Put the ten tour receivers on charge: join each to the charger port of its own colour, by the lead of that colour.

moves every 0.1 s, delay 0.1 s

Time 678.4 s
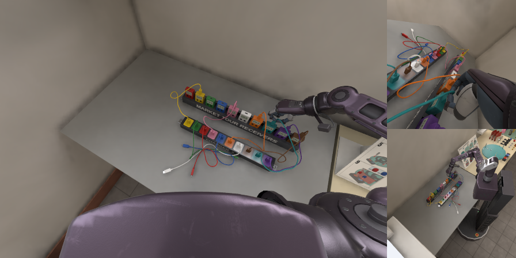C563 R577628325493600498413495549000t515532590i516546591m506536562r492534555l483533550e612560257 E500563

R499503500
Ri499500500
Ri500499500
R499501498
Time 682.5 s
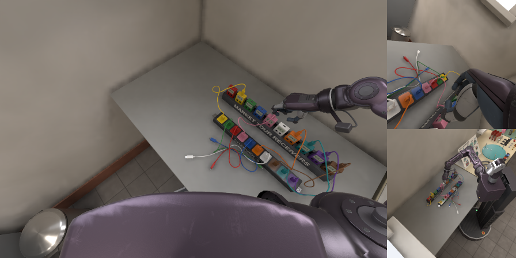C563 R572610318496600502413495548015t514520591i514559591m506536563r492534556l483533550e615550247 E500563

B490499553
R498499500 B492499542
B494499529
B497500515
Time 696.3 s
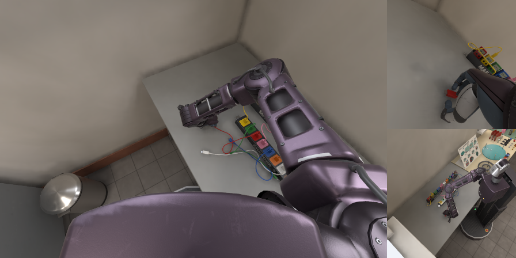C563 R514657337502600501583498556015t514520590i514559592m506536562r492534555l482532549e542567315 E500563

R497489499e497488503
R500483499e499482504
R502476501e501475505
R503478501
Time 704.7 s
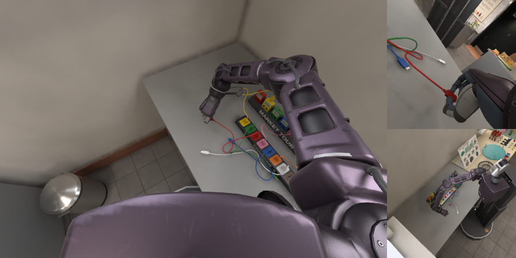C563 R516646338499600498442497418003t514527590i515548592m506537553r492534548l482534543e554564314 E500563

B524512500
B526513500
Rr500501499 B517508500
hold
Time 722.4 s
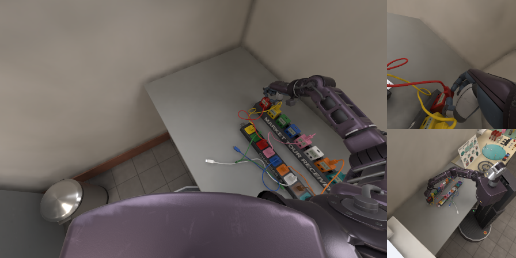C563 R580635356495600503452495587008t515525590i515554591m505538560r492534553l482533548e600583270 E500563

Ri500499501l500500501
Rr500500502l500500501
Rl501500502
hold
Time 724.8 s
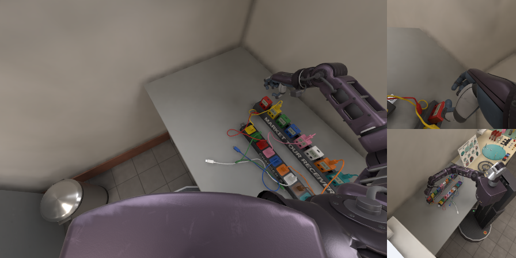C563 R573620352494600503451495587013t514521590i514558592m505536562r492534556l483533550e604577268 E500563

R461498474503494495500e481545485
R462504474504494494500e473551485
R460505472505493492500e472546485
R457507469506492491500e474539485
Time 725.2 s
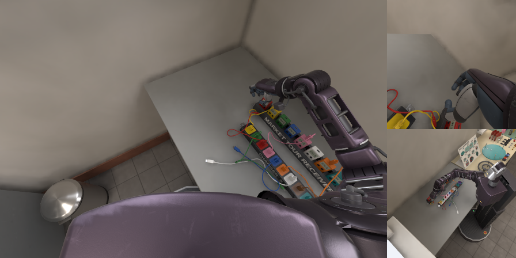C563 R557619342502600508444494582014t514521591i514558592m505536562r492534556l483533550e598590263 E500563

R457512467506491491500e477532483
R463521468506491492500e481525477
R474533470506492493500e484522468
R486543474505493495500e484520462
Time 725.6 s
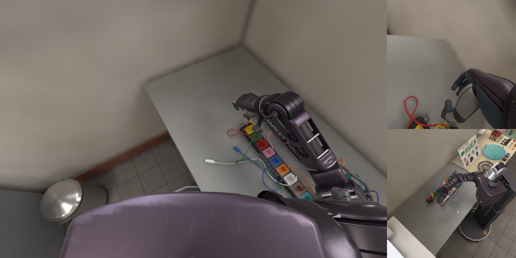C563 R543625330512598517434495575014t514521591i514558592m505536562r492534556l483533550e589604256 E500563

R497548480503496497500e478523458
R503543486501498498500e473521463
R504534490e475516472
R503521494e483510483
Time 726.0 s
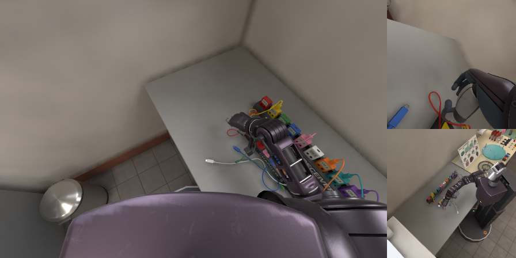C563 R542643323515596522430495571014t514521591i514558592m505536562r492534556l483533550e580612241 E500563

R501510497
hold
hold
hold
hold
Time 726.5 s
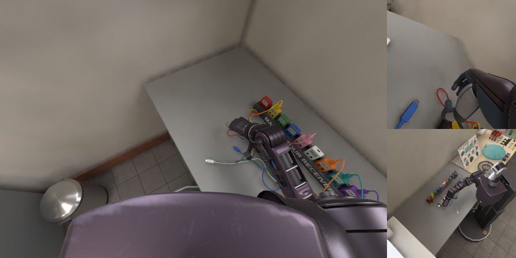C563 R542646322515596522430495571014t514521591i514558592m505536562r492534556l483533550e576615236 E500563

hold
R499500502
hold
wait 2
R500510499
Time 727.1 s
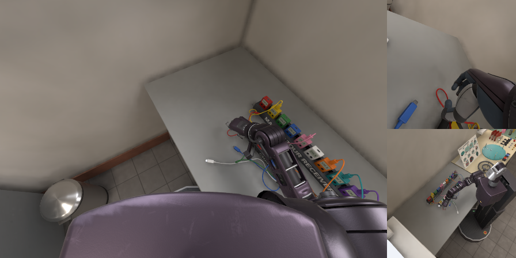C563 R542646322515596522430495571014t514521591i514558592m505536562r492534556l483533550e576615237 E500563

R502520499
R504523500
R506519501
R504514501
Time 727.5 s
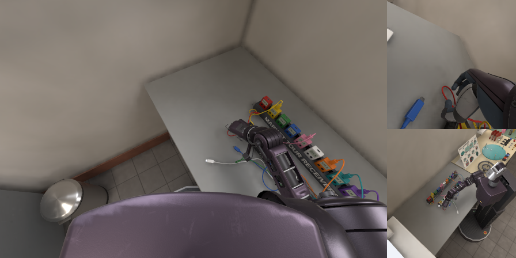C563 R543652322515597521430495571014t514521591i514558592m505536562r492534556l483533550e575616235 E500563

R502510500
R500506500
hold
hold
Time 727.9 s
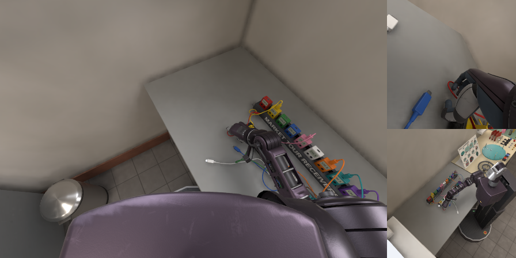C563 R545657322515597521430495571014t514521591i514558592m505536562r492534556l483533550e575616235 E500563

R499500500
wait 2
Rt501505500i501494500
hold
Ri501494500
Rt500502500i501494500
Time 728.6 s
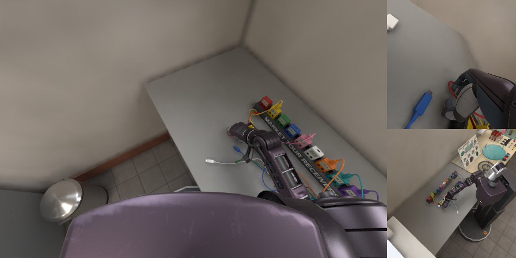C563 R545657322515596522430495571008t515524591i515554592m505536562r492534556l483533550e575616235 E500563

Ri501494500
Rt499497500i500494500
Ri500494499
Rt500497500i501495499
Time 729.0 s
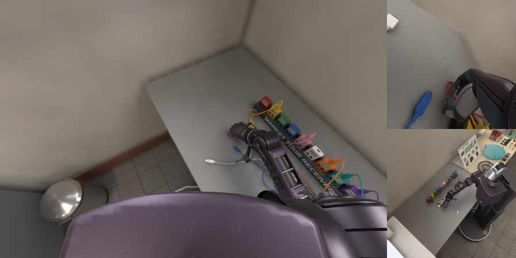C563 R545657322515596522430495571003t515525591i516547592m505536562r492534556l483533550e575616235 E500563

Ri501495499
Ri501496499
Rt500502499i500499499
Rt500506498i500497498m500500499r500500498l500500499
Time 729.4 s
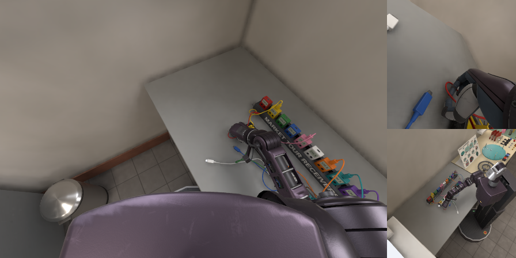C563 R545657322515596522430495571003t514523591i517541591m506536562r492534556l483533550e575616235 E500563

Rt500505500i500498499m499500500r500500499l500499500
Rt500504501
Rt500505501i500499500m500500501r500500501
Rt500506500
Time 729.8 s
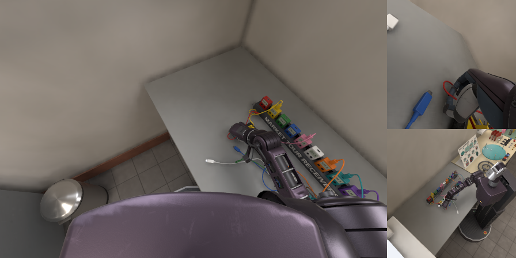C563 R545657322515596522430495571000t514527590i517539590m505536562r492534555l482533550e575616235 E500563

Rt500506500
Rt501503499
Rt501505497i501495497m500500499r500500499l500501499
Rt502507495i502493495m500500497r500500497l500500498
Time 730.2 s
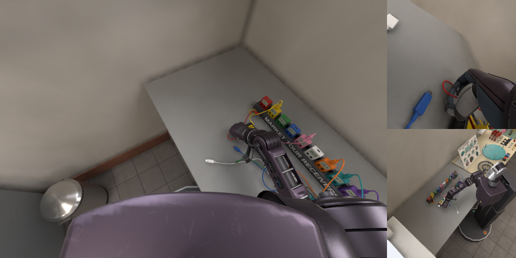C563 R545657322515596522430495571000t514530592i516541592m505536563r492534556l482532550e575616235 E500563

R497493501t502508496i502492495l501500498
R493481503m500500497l501500498e502499505
R487474507m500500497r500500498l501500498e499501512
R481475513r500500498l500500498e493504519
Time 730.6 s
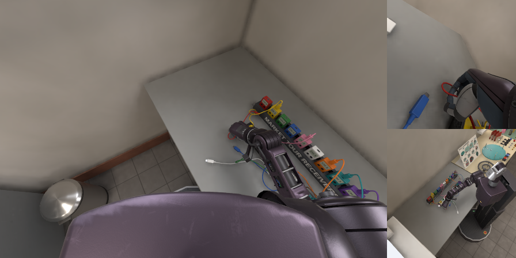C563 R544654323515596522430495571000t514530591i516540591m505536560r492534553l483533548e575616235 E500563

R477482518t501508496m500500497r500500498l500500498
R475488521r499500498l500500498
R474492522m500500497r499500498
R475493522r500500498l500500498
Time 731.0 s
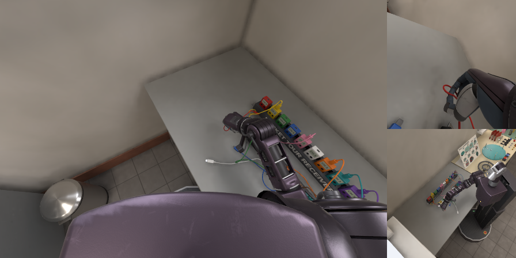C563 R536647329515596521430495571000t514530591i516540591m506536556r492534551l483533546e570618244 E500563

R480494517m500500498r500501498l500501498
Rm500501498
R496499502
Rm500501499r500501499l500501499
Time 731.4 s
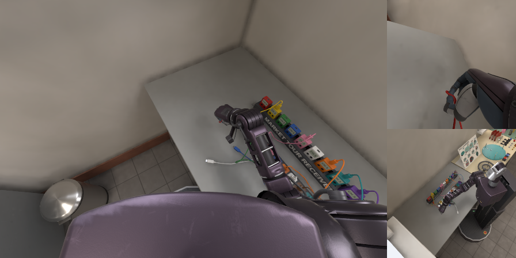C563 R529644335515597521430495571000t514529591i516540591m506537554r492534548l482534544e564620252 E500563

hold
hold
Rr500501499l500501500
R497498503
R494495507
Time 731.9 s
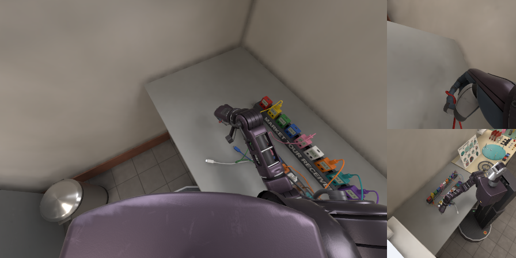C563 R529644335515596522430495571000t514529591i516540591m506538553r492535547l482535543e563620252 E500563

R490492512
R487492516
R484494518
R484497519e490498521
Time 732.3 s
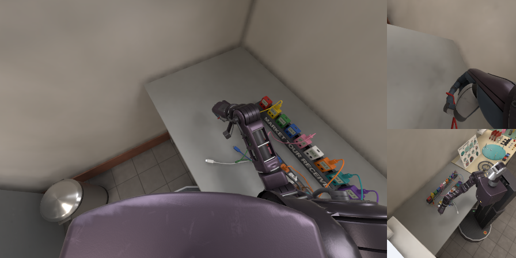C563 R526642340515596522430495571000t514529591i517539590m506538553r492536547l482535543e561620257 E500563

R484501519
R485504519
R484507518
R483509518
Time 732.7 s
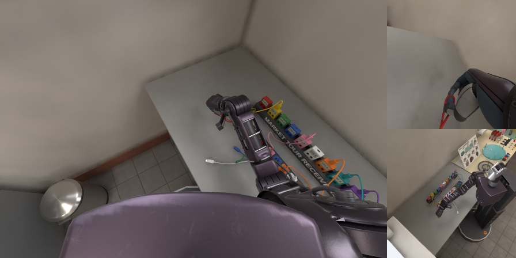C563 R520642347515597521430495571000t514528591i517539591m506538553r492536547l482535543e556619264 E500563

R483510516
R487509514
R491506509
hold
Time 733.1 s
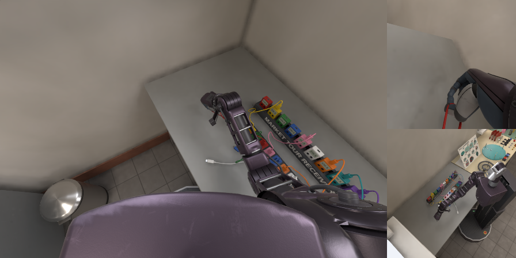C563 R515646353515597521430495571000t513529590i517537590m506538553r492536547l482535543e551618269 E500563

R495501502
hold
hold
hold
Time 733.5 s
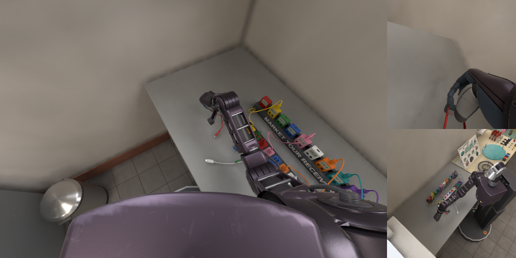C563 R514647354515596522430495571000t513529590i517537590m506538553r492536547l482535543e550618270 E500563

hold
R494500507499501501500
R492501513499502502500
R489502518497503503500
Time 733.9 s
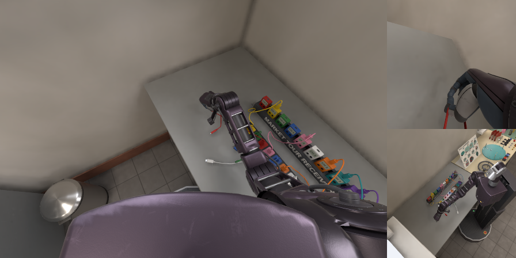C563 R514647355515597521430495571000t513529590i517537590m506538553r492536547l482535543e549618271 E500563

R488503521495504505500e493490522
R487503522494506506500e496487525
R491504521494507506500e495487523
R493503520494507507500
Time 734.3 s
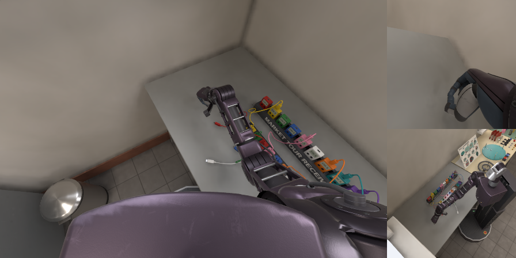C563 R510648362509598515434495575000t513531590i517538590m506538553r492536547l482535543e547614278 E500563

R492503520494507508500
R491502520495506507500t502505499i500500499m500501499r499501499l500500499
R491503519496505506500t502502499i500502500m500500501r499500501l500500501
R491502517498503504500i500502500m500499502r500499502l501499502
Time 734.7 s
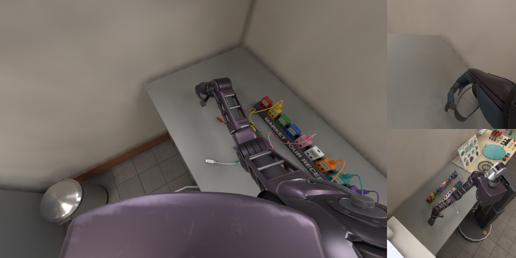C563 R506650371499600506442495582000t513531590i517539590m506538552r491536546l482535542e541608288 E500563

R493502514m500499503r500499503
R496501508t501502499m500499503l501499502
Rr500500502
Rm500500502
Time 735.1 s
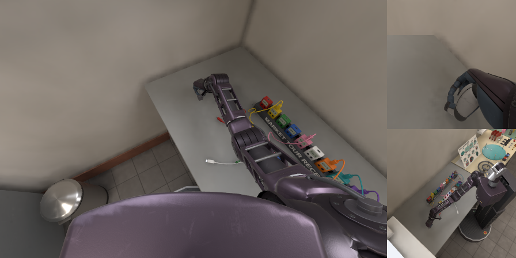C563 R505651376497600504444495583000t514531590i517541590m506537555r491535549l482534545e538605292 E500563

Rl500500501
R499499499
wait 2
R499499498t501503500i500499500
Rr500499500
hold
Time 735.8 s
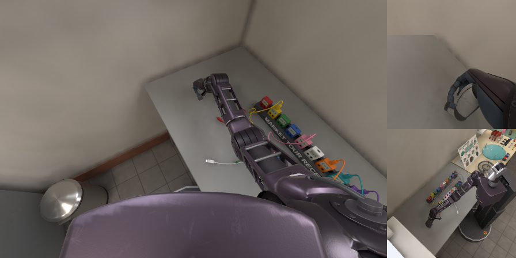C563 R504651376497600505444494583000t514531590i517541590m506537557r492535551l482534546e538605292 E500563

Rt501502499
hold
hold
R501485497500490500500t501501499i500500499m500500501r500500501e515494506
R505474493499479500500t501496500i499507501m500500502r500500502l500500501e525489510
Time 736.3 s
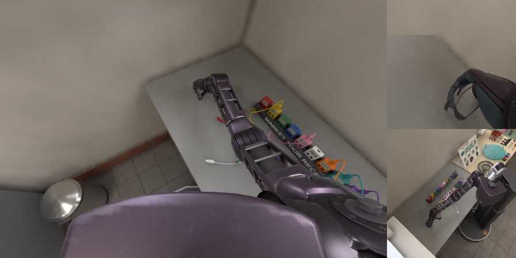C563 R504651376497600505443494582000t514532590i517541591m506537557r492534551l482534546e538605292 E500563

R512475484499467499500t500491501i498514501m500499503e535485511
R518485476499459499500t500490501i498515501m500499503r500500502l500500501e534486509
R520493473500455500500t500493500m499500504r500500502l500500501e529484509
R519496473500454500500l500500501e525479513
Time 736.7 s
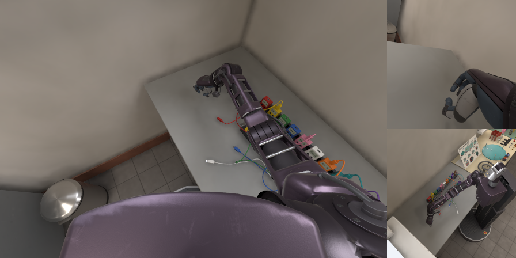C563 R509643369497600502413496549009t514523591i515555592m506536560r492534553l482534547e550600295 E500563

R518498473500454500500r500500502l500500501e521473516
R519499474499455499500l500500501e515470518
R519499474499457499500e511469518
R518500475499459500500e509464519
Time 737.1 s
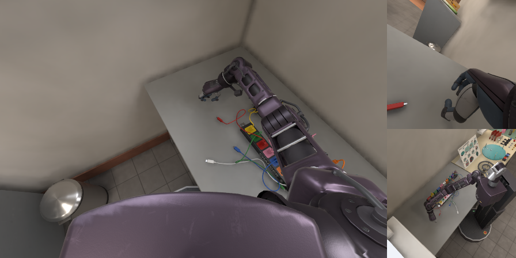C563 R517642359497600500401497490013t514522591i514558592m505537563r492534555l481534548e558591300 E500563

R521503472500460500500l501499502e512462517
R525507469500460499500e510464514
R522512472499470499500l500499501e505477509
R514516482499485500500e500491504
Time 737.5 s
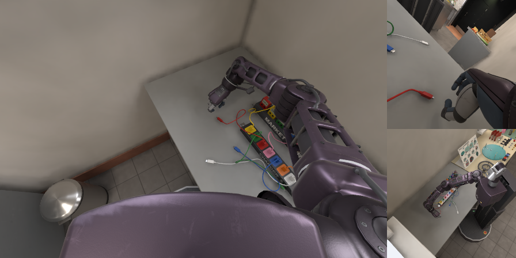C563 R525645348498600499420498440013t514522591i514558592m505537563r492534555l482533550e563578307 E500563

R506513492e498500501
R501506497l501500500
hold
hold
